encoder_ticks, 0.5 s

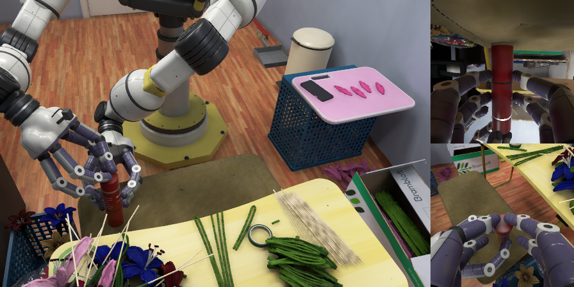R joints 58 10 -42 74 -105 80 -141, 829 83 541, -1 71 -71, 100 3 3, 6, tips 29 -15 234, 29 16 235, -29 47 235, -29 -47 234. L joints 86 -5 -136 86 -155 106 -126, 819 99 431, 88 44 -17, -45 89 -2, 40, tips 29 33 234, 29 -33 234, -29 -35 234, -29 35 234. Torso joints 308. Camera 1397 507 1292, -72 -14 -68, -25 97 7
2706,2160,1570,2887,855,2962,447,6,29,-15,234,29,16,235,-29,47,235,-29,-47,234,3027,1986,505,3029,283,3259,611,40,29,33,234,29,-33,234,-29,-35,234,-29,35,234,308

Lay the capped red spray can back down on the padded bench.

2697,2159,1563,2873,854,2949,431,5,30,-15,235,29,15,235,-29,47,234,-29,-47,234,3025,1987,505,3028,283,3256,614,26,29,10,225,29,-1,221,-29,-1,221,-29,0,221,307
